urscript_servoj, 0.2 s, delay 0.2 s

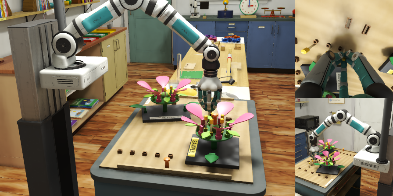R joints -7 51 80 0 49 133, 688 81 73, 0 0 -100, -59 -81 0, 10, tips 0 -12 147, 12 -4 148, 8 11 147, -8 11 148, -13 -4 148. Torso joints 786. Base. Camera 770 -1396 634, -23 92 -33, 97 23 -3
servoj([-0.1258, 0.8975, 1.3905, 0.0058, 0.8501, 2.3242])
rq_move(239)
set_thumb([0.000, -0.012, 0.147])
set_index([0.012, -0.004, 0.148])
set_middle([0.008, 0.011, 0.147])
set_ring([-0.008, 0.011, 0.148])
set_little([-0.013, -0.004, 0.148])
set_torso([0.786])
set_base([0.000, 0.000, 0.0000])

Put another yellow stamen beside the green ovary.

servoj([-0.1260, 0.8438, 1.4126, 0.0057, 0.8816, 2.3246])
rq_move(255)
set_thumb([0.000, -0.001, 0.140])
set_index([-0.005, 0.002, 0.137])
set_middle([-0.001, -0.001, 0.138])
set_ring([0.002, -0.004, 0.137])
set_little([0.003, 0.001, 0.137])
